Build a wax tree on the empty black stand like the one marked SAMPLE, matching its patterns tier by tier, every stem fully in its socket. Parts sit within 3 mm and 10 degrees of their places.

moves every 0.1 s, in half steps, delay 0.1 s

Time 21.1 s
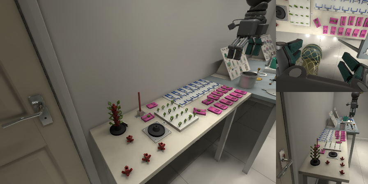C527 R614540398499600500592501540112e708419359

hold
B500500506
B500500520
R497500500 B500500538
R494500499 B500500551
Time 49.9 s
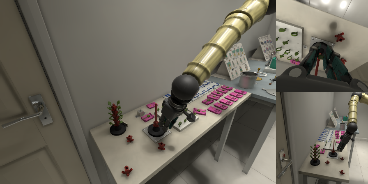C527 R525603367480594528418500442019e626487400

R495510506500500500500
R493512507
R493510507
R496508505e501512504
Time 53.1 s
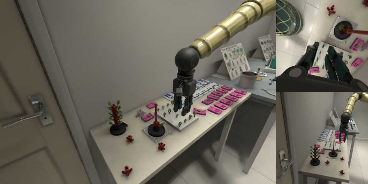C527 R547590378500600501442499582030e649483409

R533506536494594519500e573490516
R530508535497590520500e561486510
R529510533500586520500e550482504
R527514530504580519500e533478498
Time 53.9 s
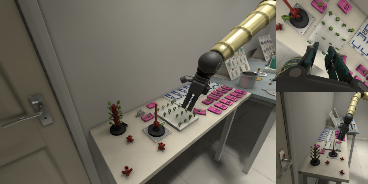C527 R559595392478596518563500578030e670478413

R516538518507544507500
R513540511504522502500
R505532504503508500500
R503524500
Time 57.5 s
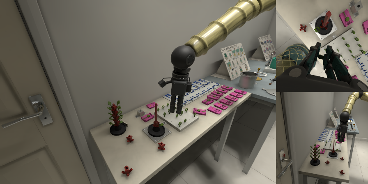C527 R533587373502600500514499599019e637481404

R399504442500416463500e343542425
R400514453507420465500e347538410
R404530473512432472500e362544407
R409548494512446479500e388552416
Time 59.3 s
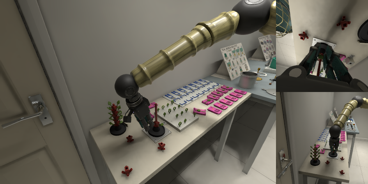C527 R504602368528594519443500582019e595501380

R499502506503498500500
R499504508503496500500
R499504508
R500504507501498502500
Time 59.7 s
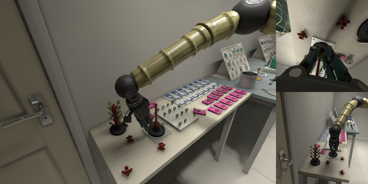C527 R503603369528594521442499581019e595501380

R503506508
R506508505
R508508504
R508510504
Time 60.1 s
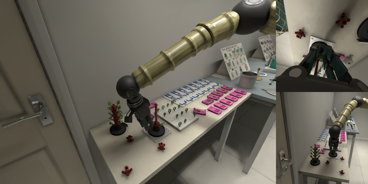C527 R504604371527594521441498581019e595501380

R508510504
R508508504
R505504504
hold
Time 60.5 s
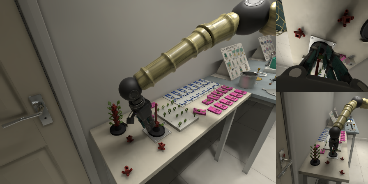C527 R506606372527594521441498581019e596501381

hold
hold
hold
hold
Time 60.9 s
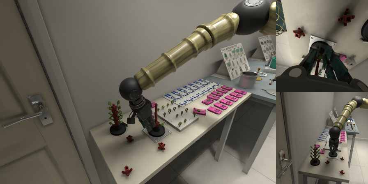C527 R506606372527594521441498581019e597501382

R500500500500500500511
hold
hold
hold
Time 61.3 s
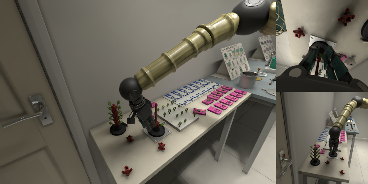C527 R506606372527594521441498581028e597501382

R499498498
R498494497
R490478493e497494495
R482458486e493488490
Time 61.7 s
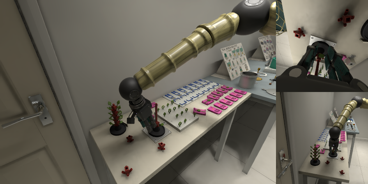C527 R506606372527594521441498581030e596501381

R480432490498506501500e499472491
R487408502496514505500e514458502
R505394524495534513500e544446527
R527396547489560525500e584442558
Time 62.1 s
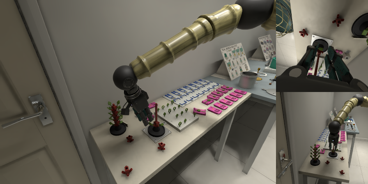C527 R502592370526595519445498584030e597495380

R547416569487578534500e614450580
R565448587491584536500e636460587
R570486588497584537500e636468577
R571520585502586538500e631474563
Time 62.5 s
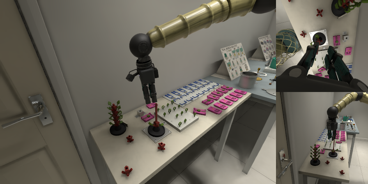C527 R511574384509600503496497600030e620484395

R573546578508582536500e611476546
R566560568513576532500e573452512
R558564557517570527500e519414469
R555572549517560520500e486424456
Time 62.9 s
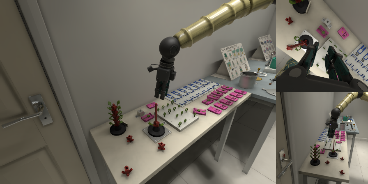C527 R527583401485598511556499583030e643476404

R554580548516548516500e477464472
R540582535510528507500
R524572523504512502500
R507546507
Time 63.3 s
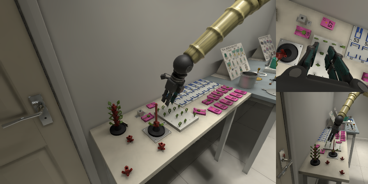C527 R538602412480594527582500558030e638469399

R500520497
R500506497
R500502500
hold
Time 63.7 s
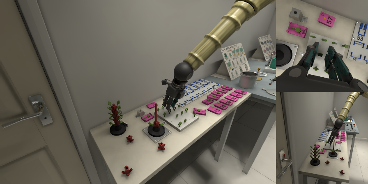C527 R539606412481594528582500557030e637470399

hold
hold
hold
hold
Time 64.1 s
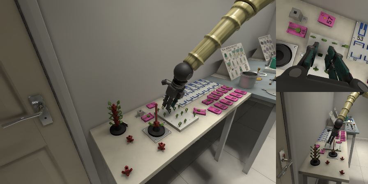C527 R539606412481594528582500557030e637470399

R500508500
R499518498e496514505
R499524498
R499524498
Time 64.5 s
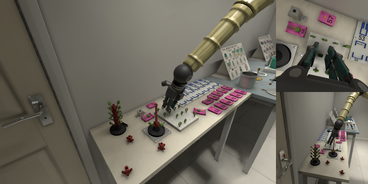C527 R538609412481594528582500557030e636472399

R500520497
R499512498
R500506500
R500502500500500500470
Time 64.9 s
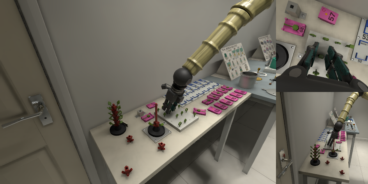C527 R538613412481594528582500557030e634474399

hold
hold
hold
hold
R500496500
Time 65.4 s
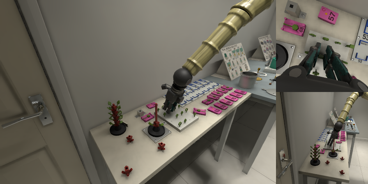C527 R538613412481594528582500557019e634474399

R500488500
R499466498
R496446498e520474498
R480428492494500495500e520480500
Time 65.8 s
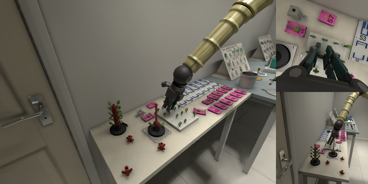C527 R538608412480594528582500557019e635472399

R456420490485500489500e508496501
R428434482472502478500e477536506
R407454473460502472500e441578508
R401476465453500469500e412598494
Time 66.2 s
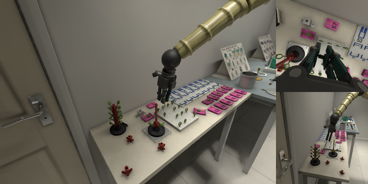C527 R527592409492599513582499557019e636472399

R405494460456500470500e392608476
R412512450459500473500
R425536440463500475500
R452552443472500481500
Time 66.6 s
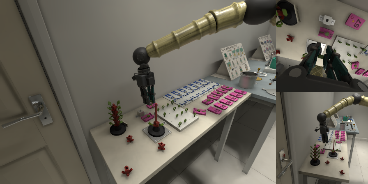C527 R507592400513597481582500557019e614494395

R489554457
R514540475496500498500
R515520487
R505508494500500500500e506504505
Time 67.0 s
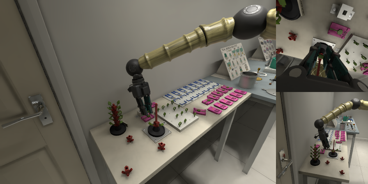C527 R505601392519594472582500557019e605506390

Re503508505
R503500500
hold
R500500500
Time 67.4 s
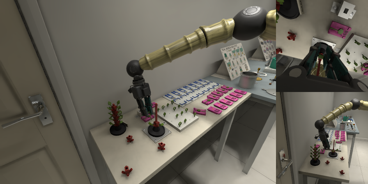C527 R505602392520594472582500557019e605507391

hold
hold
hold
hold
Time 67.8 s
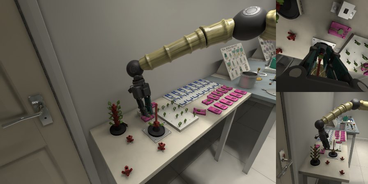C527 R505602392520594472582500557019e605508391

hold
R503500500
R506500501501500502500
R509500499
R509502499
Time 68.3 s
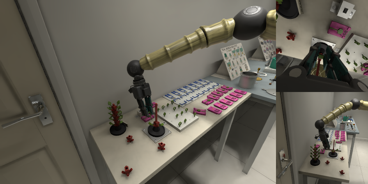C527 R506602392519594472582500557019e607507392

R509504499
R506504498
R505506497
R505508494
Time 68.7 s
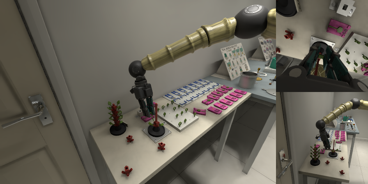C527 R508603391519594472582500557019e608506393

R506510491501500502500
R504510492
R504508495
R502506496
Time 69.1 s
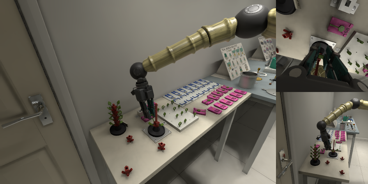C527 R509605390518595473582501557019e608506393

hold
hold
hold
hold
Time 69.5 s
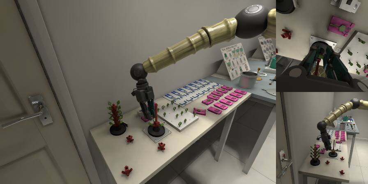C527 R509606389518594473582501557019e609506393

hold
R500500500500500500511
hold
hold
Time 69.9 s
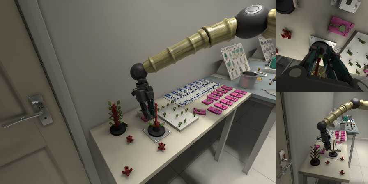C527 R509606390518594473582501557027e609506393

hold
R500496500
R498492501
R494480509
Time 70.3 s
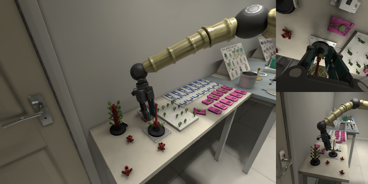C527 R509606390518594473582501557030e609506393

R487464517
R496448535503500500500
R515438556508500504500e532464517
R539444575515500511500
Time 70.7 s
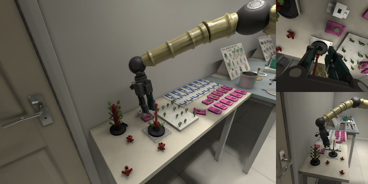C527 R508597395518595475582500557030e608503393

R563460585527500520500
R579478586535500524500e609414542
R587488583539500526500e613420537
R589502579539500526500e609428528
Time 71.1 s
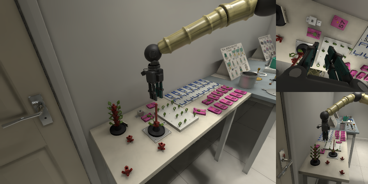C527 R525590416500600500582500557030e633483403

R588514577539500526500e599436518
R584528573534500523500e580452512
R577544563527500517500e557472508
R558556547518500512500e530496508
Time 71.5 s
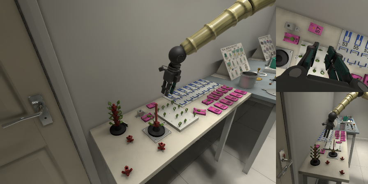C527 R541594430484596522582500557030e648474406

R530560525509500506500e506516508
R510546510
R501528502
R499510498
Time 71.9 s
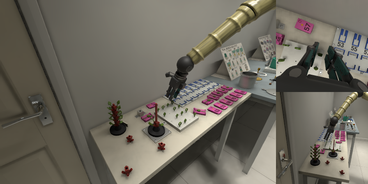C527 R548605435480594528582500557030e652476407

hold
hold
hold
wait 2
R500508500
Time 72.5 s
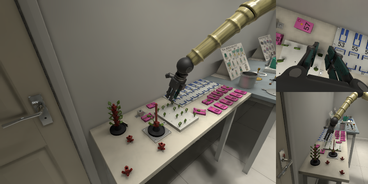C527 R548606435480594528582500557030e651476407

R500520500
R500526500
R502526499
R500520497
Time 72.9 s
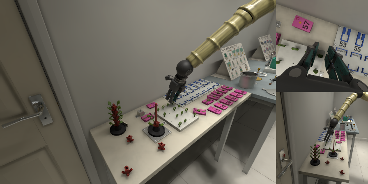C527 R548610435480594528582500557030e649478407

R499512498
R499506498
R500502500500500500470
hold
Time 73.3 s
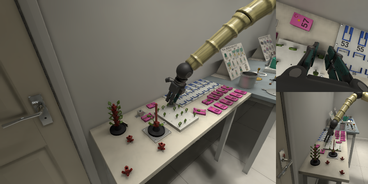C527 R548613435480594528582500557030e648480408

hold
hold
hold
R499496498
R499490498
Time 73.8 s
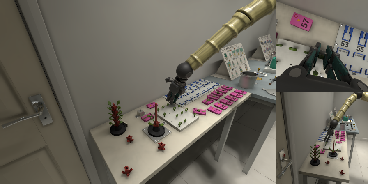C527 R548613435480594528582500557019e648480408

R499478498e514492502
R499462498
R498444494497502500500
R496436484495510496500
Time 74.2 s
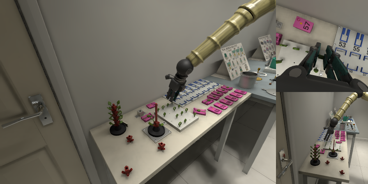C527 R548607435480594528582500557019e650477407

R486438463487536492500e487472482
R478452442475562489500e464488481
R473468428465582488500e454502484
R470480423458592493500e460514492
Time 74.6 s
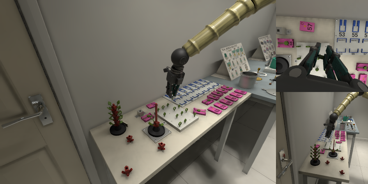C527 R544595426493598519596501527019e648471404

R468492417456596500500e478522501
R468500417457598509500e500522510
R466508418458598518500
R467514423463592524500
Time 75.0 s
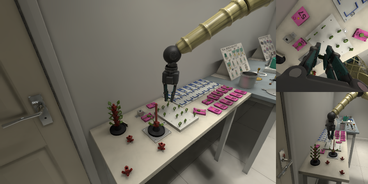C527 R536593406491599487585501447019e643474404

R469522429472572523500e515504507
R471528435483550517500e496502498
R475532451491526509500
R483530466
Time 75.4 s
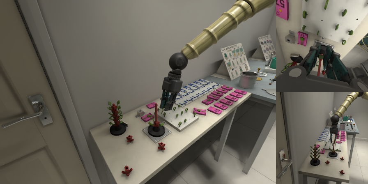C527 R530598393473594481559500419019e644474404

R492520481
R496510491
hold
hold
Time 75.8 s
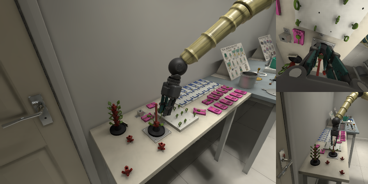C527 R529602390472594480558500418019e640475403

hold
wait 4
R500500497
R501502494
R500504490
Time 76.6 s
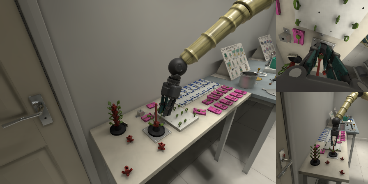C527 R529602390472594480558500418019e639475402

R499504488499500498500
R499504491
R497506495
R495508493
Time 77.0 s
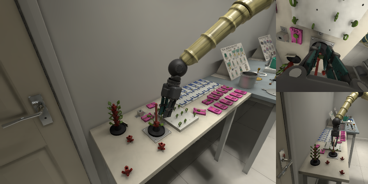C527 R528603388473594480558499418019e638475402

R493510493
R491510494
R492510496
R495508496
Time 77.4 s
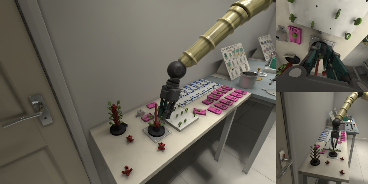C527 R527605387473594480558499418019e636477401

R496504498
hold
R500500500
hold
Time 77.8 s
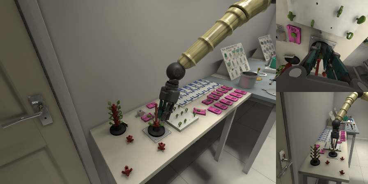C527 R526606386473594480558499418019e635477401

hold
hold
R499500498500498500511
hold
